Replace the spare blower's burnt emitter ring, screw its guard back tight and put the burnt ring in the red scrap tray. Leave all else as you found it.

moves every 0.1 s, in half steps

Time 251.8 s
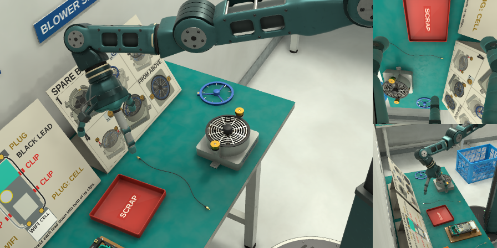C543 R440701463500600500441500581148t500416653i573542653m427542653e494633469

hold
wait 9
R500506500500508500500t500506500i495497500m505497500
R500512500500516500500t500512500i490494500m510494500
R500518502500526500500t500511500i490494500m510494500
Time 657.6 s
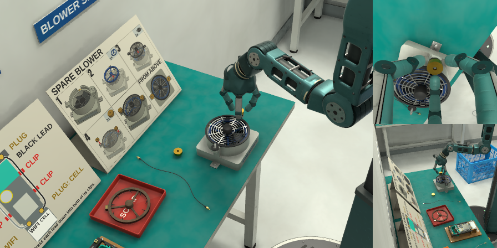C543 R521741518500600500580500440037t500473652i523513653m477513653e577681457

R500500500500490500500
R500498500500472500500
R500498500500448500500
R500500500500426500500
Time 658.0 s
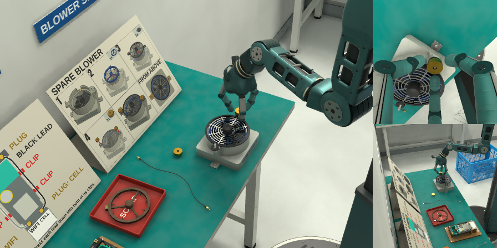C543 R521741518500600500593500464037t500473652i523513652m477513653e577681458

R500502502500412500500
R500500502500406500500
R500500502500406500500
R500500502500408500500
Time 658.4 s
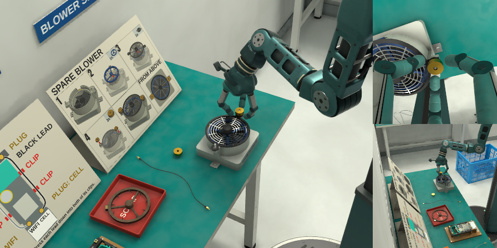C543 R521741518500600501595500531037t500473652i523513652m477513653e572681465

R500500502498408500500
R500498502498408500500
R498498502500418500500
R498500500500436500500
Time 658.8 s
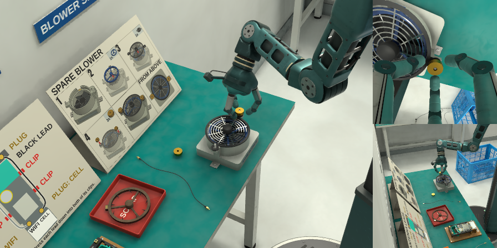C543 R521741518499600501558500581037t500473652i523513652m477513653e566679475

R500500500498458498500
R500500500498482498500
R500500500
R500500500500500500500
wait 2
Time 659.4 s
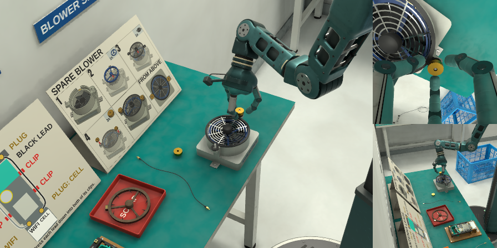C543 R520741518500600500547500588037t500473652i523513652m477513653e564678478

hold
hold
hold
R500502502
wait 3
Rt500504500i496497500m505497500
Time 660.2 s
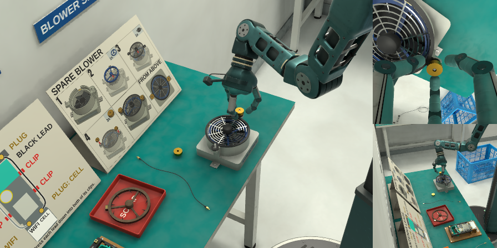C543 R520741519500600500547500588037t500474652i523513652m477513653e564678479

hold
Rt500504500i496497500m505497500
Rt500504500i495497500m505497500
Rt500504500m505497500
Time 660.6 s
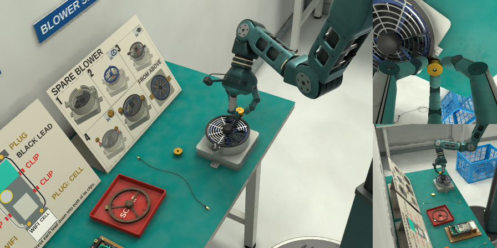C543 R521741518500600500547500588024t500479652i518510653m482510653e564678478

Rt500504500i495497500m501499499
Rt500502500i499500500
Rt500504498i493496497m509495496
R500500500t500508496i489493493m514492493
Rt500508496i488493493m515492493
R500498500500506500500
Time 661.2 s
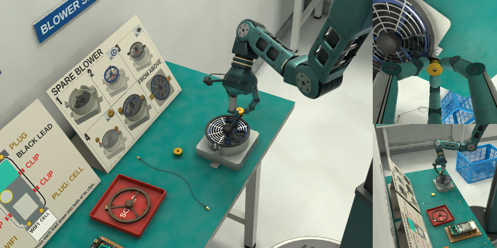C543 R521741519500600500547500588020t500481652i516509652m484509653e564678478

R500498498500514500500
R500498498500526500500
R500498498500538500500
R500498498500544500500
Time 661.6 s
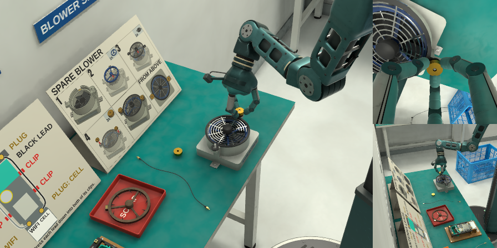C543 R521741518500600500563500578020t500481652i516509652m484509653e566679476

R500498500502546500500t500508496i488493493
R500498500502546502500t500510495i486492492m515491492
R500498498500546502500t500508496i488493493m514492493
R500498498500546500500t500508497i489494495m513493494
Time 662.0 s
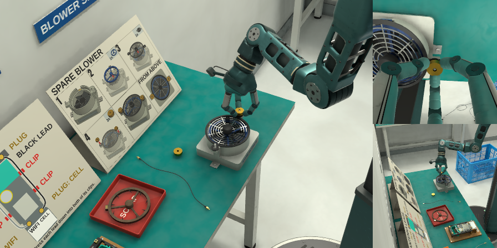C543 R521741518500600500585500553020t500482652i516509652m484509653e569680471

R500498500500546500500i488493494m514492494
R500498500500546500500t500510496i486492493m515491493
R500498500502546500500t500509496i487493493m514492493
R500498500502546500500t500508496i488494494m513493493
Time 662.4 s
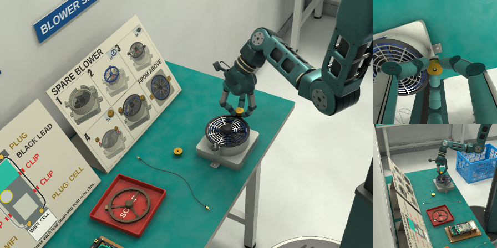C543 R521741518500600500598500521020t500481652i516509652m484509653e572681466

R500498500502546500500
R500498500500546500500
R500498500500546500500
R500498500502546500500
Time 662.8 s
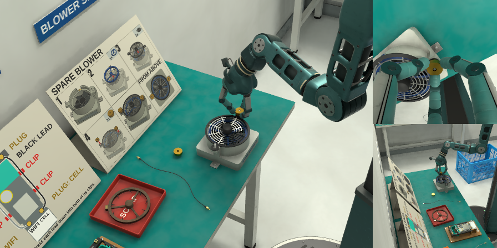C543 R521741518500600499599500487020t500481652i516509652m484509653e575681462

R500498498502546500500
R500498498502546502500
R500498498500546502500
R500498498500542500500t500509496i487493493m514492493
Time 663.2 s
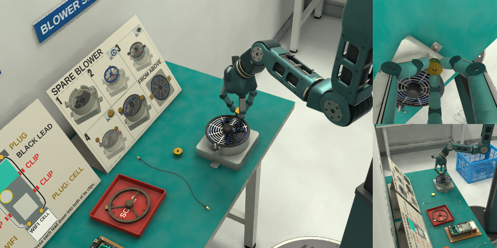C543 R521741518500600500589500454020t500481652i516509652m484509653e577681458

R498498500500532500500t500508497i488494494m512493494
R498498500500520500500
hold
Rt500509496i487493493m514492493
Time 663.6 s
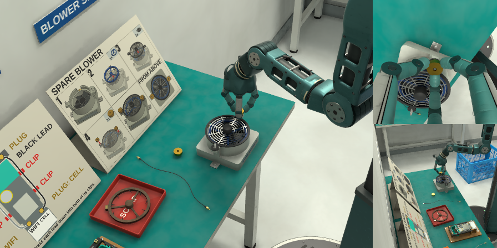C543 R521741518500600500580500440020t500481652i516509652m484509653e577681457

Rt500511495i485492492m516491492
Rt500512494i483491490m517490490
Rt500506498i491495496m509495496
Rt500499500i500500501m500500501
Ri501500500m499501500
Rt500498500i501501500
Rt500498500i501501499m499501499
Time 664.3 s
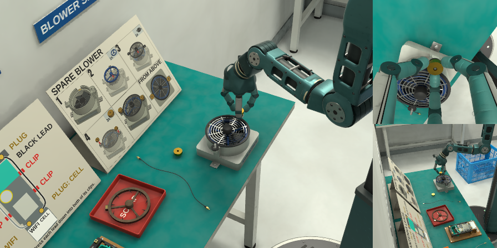C543 R520741518500600500580500440024t500480652i518510653m483510653e577681458

Rt500497500i502501499m498501499
Rt500495500i505503499m494504499
hold
Rt500497500i503502500m496502500
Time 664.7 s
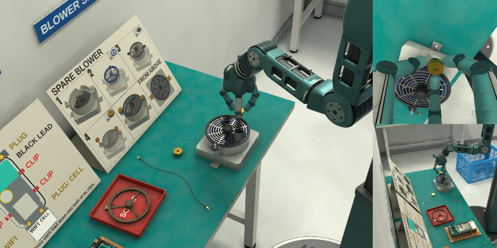C543 R520741518500600500580500440032t500476652i521512652m479512652e577681458

hold
R502500500500492500500
R500500500500472500500
R500500500500448500500
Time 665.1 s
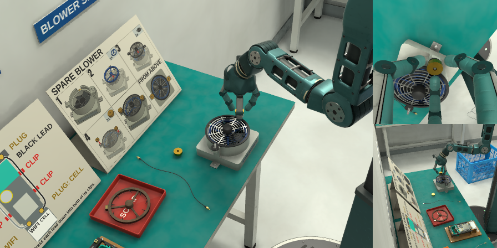C543 R521741518500600500585500448036t500474652i523513652m477513652e577681458

R500500500500426500500
R502500500500412500500
R500500500500408500500
R500500502500406500500
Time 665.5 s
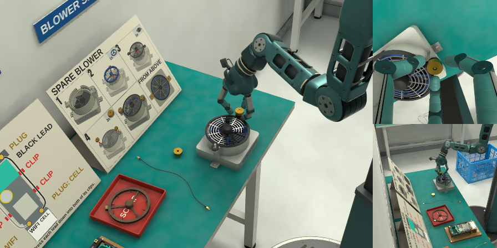C543 R521741518500600500600500505036t500474652i523513652m477513652e574681463

R500500502500406500500
R500500502500408500500
R500500502498408500500
R498500500498418500500
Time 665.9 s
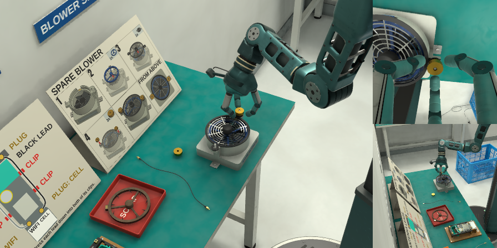C543 R521741518499600501574500568036t500474652i523513652m477513652e568680473

R498500500500436498500
R500500500500458498500
hold
hold
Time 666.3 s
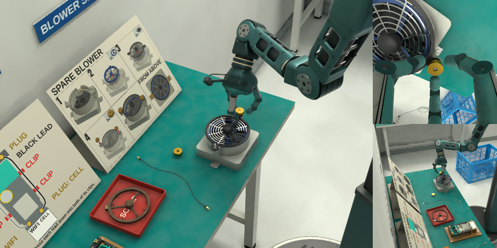C543 R521741518500600500547500588036t500474652i523513652m477513652e564678478

hold
R500498500500500500500t500504500i496498500m504498500
hold
R500500500t500504500i496498500m504498500
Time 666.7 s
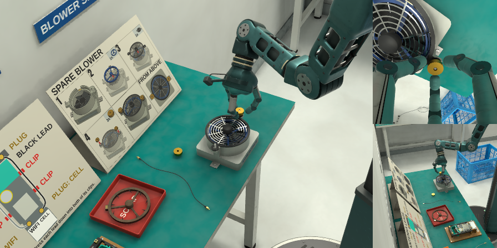C543 R521741518500600500547500588031t500477652i520512652m479512652e564678478

Rt500504500i496498500m504498500
Rt500504500i496498500m504498500
Rt500504500i496498500m504497500
Rt500504500i501500500m502499500
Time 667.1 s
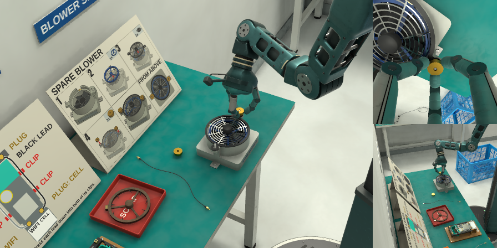C543 R521741518500600500547500588023t500481653i518510653m483510653e564678478

Rt500504498i494496497m506497497
Rt500508496i488493494m512493494
Ri487492494m512493494
R500500500500506500500i488493494
R500500500500514500500m511494494
R500500500500526500500
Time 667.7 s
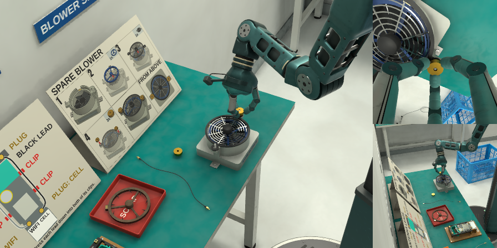C543 R521741518500600500552500586021t500482652i517510652m484509652e565678477

R500500500500538500500
R500500500500544500500
R500498500500546500500
R500498500500546500500
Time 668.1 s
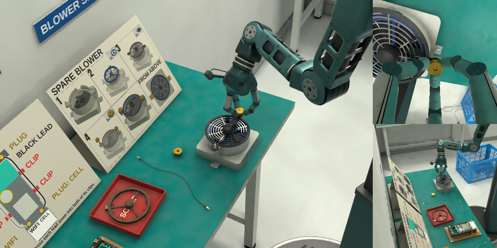C543 R521741518500600500575500566021t500482652i517510652m484509652e568680473

R502500500500546502500
R502500498502546502500
R502500498502546500500
R502500498500546500500t500509496i487493494m512493494
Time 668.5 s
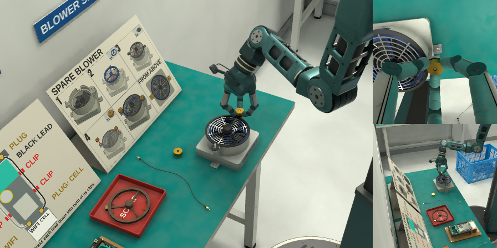C543 R521741518500600500593500537020t500482652i517510652m484509652e571681468

R500500500500546500500t500511495i486492493m513493493
R500500500500546500500t500512494i484491491m515492492
R500500500500546500500
R500500500500540500500
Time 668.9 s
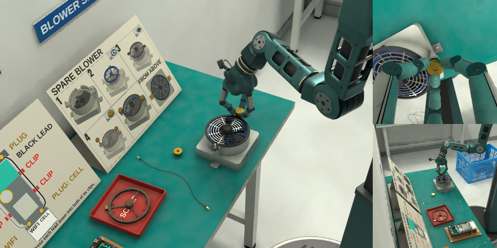C543 R521741518500600500600500504020t500482652i516509652m484509652e573681463

R500500500500528500500
R500500500500520500500
R500500500500494500500
hold
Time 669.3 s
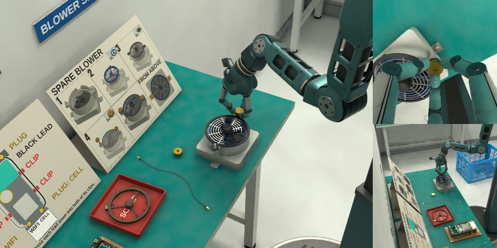C543 R521741518500600500600500493020t500482652i516509652m484509652e574681462

hold
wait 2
R500500500500502500500
R500500500500506500500
R500500500500508500500
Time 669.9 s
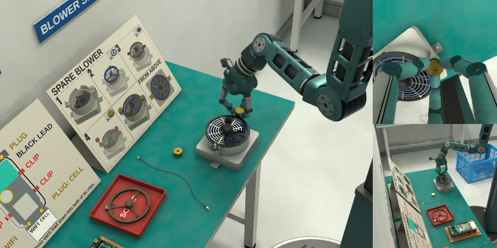C543 R521741518500600500600500494020t500482652i516509652m484509652e574681462

R500500500500510500500
R500500500500512500500
R500500500500512500500
R500500500500512500500
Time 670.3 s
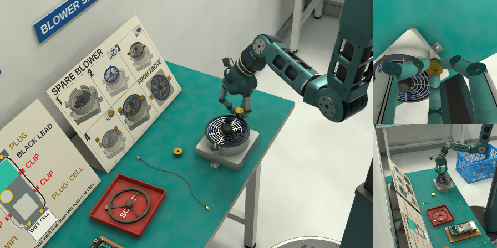C543 R521741518500600500599500487020t500482652i516509652m484509652e575681461

R500500500500510500500
R500500500500508500500
R500500500500506500500
R500500500500506500500
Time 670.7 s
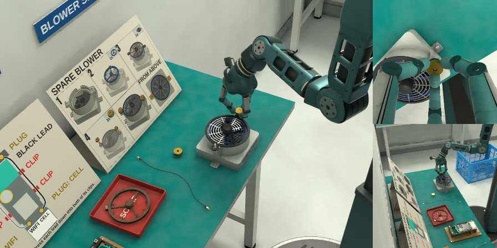C543 R521741518500600500598500482020t500482652i516509652m484509652e575681461

hold
R500500500500504500500
R500500500500506500500
hold
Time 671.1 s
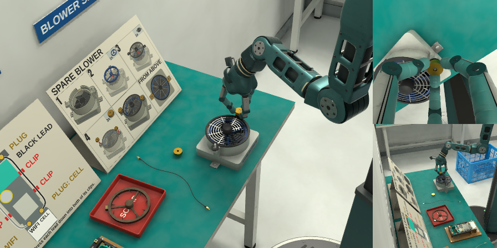C543 R521741518500600500598500479020t500482652i516509652m484509652e575681460

R500500500500504500500
R500500500500506500500
hold
R500500500500504500500
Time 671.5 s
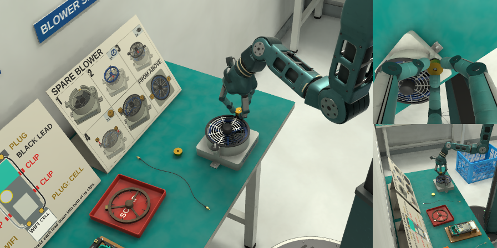C543 R521741518500600500597500476020t500482652i516509652m484509652e575681460

R500500500500500500500
hold
hold
Ri486491492
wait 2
R500500500500504500500
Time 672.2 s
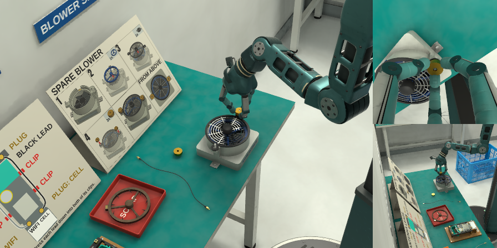C543 R521741518500600500597500477020t500482652i516509652m484509652e575681460

R500500500500506500500
R500500500500508500500
R500500500500510500500
R500500500500512500500
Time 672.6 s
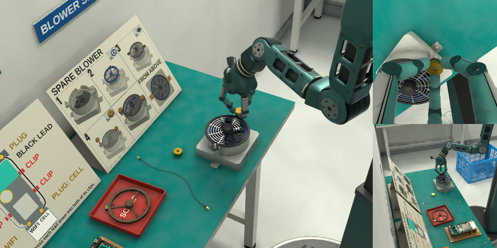C543 R521741518500600500596500472020t500482652i516509652m484509652e576681460

R500500500500512500500
R500500500500512500500
R500500500500512500500
R500500500500512500500i485490492
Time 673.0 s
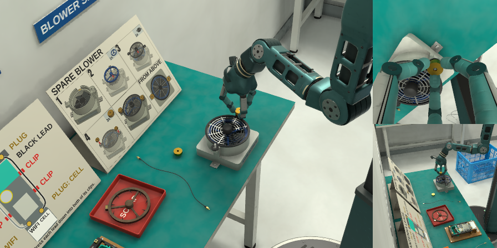C543 R521741518500600500594500465020t500482652i516509652m484509652e576681459

R500500500500512500500i486490492
R500500500500514500500
R500500500500514500500
R500500500500512500500
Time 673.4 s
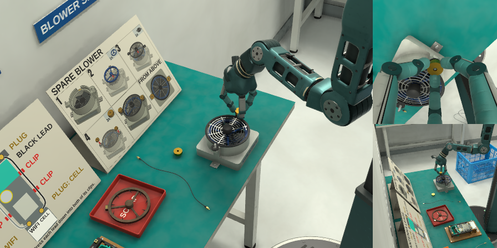C543 R521741518500600500590500457020t500482652i516509652m484509652e577681458

R500500500500512500500
R500500500500510500500i486490492
Ri486490492
R500500500500506500500i486490492
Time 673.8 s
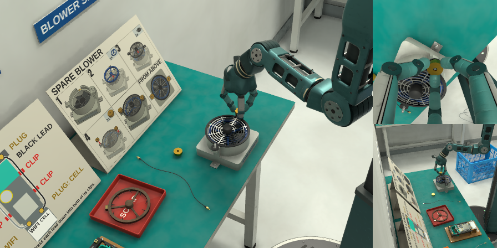C543 R521741518500600500588500452020t500482652i516509652m484509652e577681458

R500500500500506500500i486490492
R500500500500506500500i486490492
R500500500500506500500i486490492
Ri486490492
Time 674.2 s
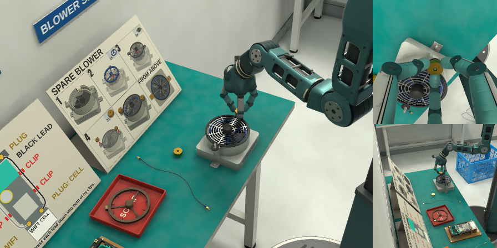C543 R520741518499600500586500450020t500482652i517510652m484509652e577681458

R500500500500504500500i485490492
Ri485490492
R502500500500504500500i485490492
Ri485490492
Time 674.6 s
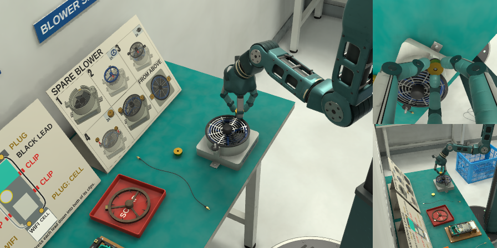C543 R520741518499600500586500448020t500482652i517510652m484509652e577681458

R500500500500504500500i485490492
Ri485490492
Ri485490492
R502500500i485490492
Ri485490492
Ri485490492
Ri485489492
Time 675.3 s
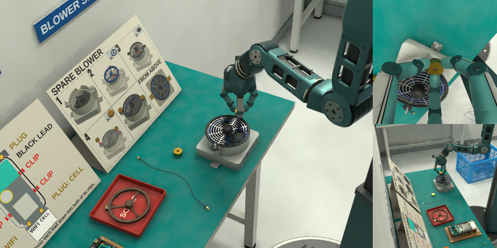C543 R520741518499600500585500448021t500482652i517510652m484509652e577681458

Rt500506497i491494496m509495496
Rt500501500i499499500m501499500
Rt500499500i501500500m499500500
Rt500499500i501501500m499501500
Rt500499499i502501499m498501499
Rt500498499m498501499
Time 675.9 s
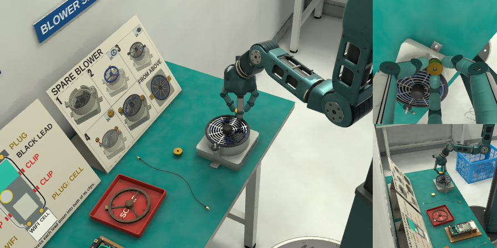C543 R521741518499600500585500447026t500479652i519511652m482510652e577681458

Rt500493500i505503500m494504500
Rt500493500
Rt500495501
Ri502501500
hold
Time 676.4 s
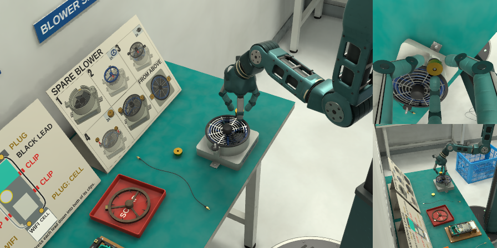C543 R521741518499600500585500447039t500472652i524514652m476514652e577681458

hold
R498486500
R498472498500496500500
R492462496500488500500
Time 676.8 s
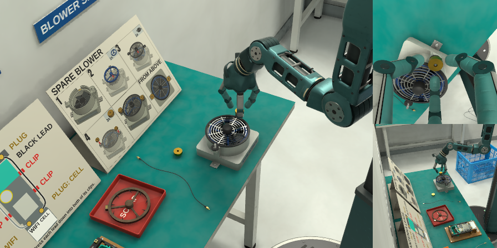C543 R520738518499600500585500448039t500472653i524514652m476514652e577681458

R484460492500480500500
R470468486500472500500
R458482482500466500500
R450490478500466500500
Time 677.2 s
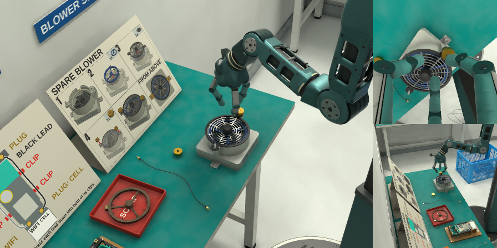C543 R515732515499600500594501465039t500472653i524514652m476514652e575681460

R446494475500466500500
R444500473498468500500
R440504473498470500500
R440504473500474500500
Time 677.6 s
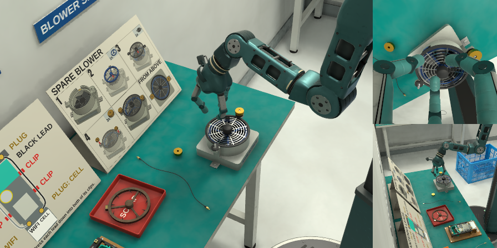C543 R501732509500600500600500491039t500472653i524514652m476514652e569681465

R442504473500474500500
R442504475500474502500
R442506477500474502500
R444508477500474500500
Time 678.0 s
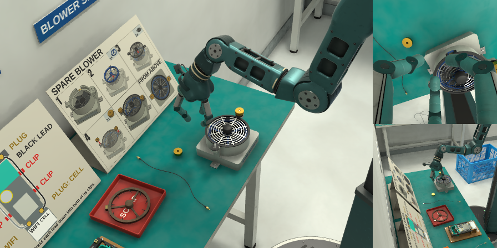C543 R490733504500600500600500508039t500472653i524514652m476514652e562680468

R446510475498474500500
R446516473498472502500
R448524474500470502500
R458538478500472500500
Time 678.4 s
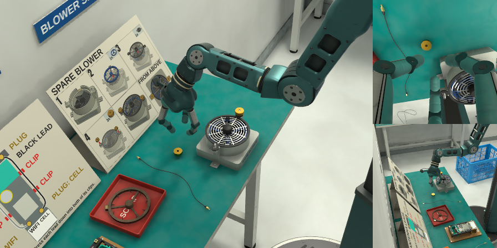C543 R477737498500600500595500531039t500472653i524514652m476514652e553677471

R468550482500476500500
R480556488500480502500
R488556494500482502500
R496550498500486502500
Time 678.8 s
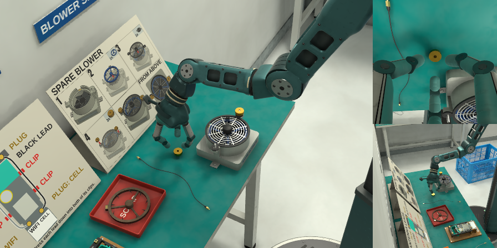C543 R473749496500600500589500545039t500472653i524514652m476514652e546674474

R498536500500492502500
R500520502500496500500
hold
hold
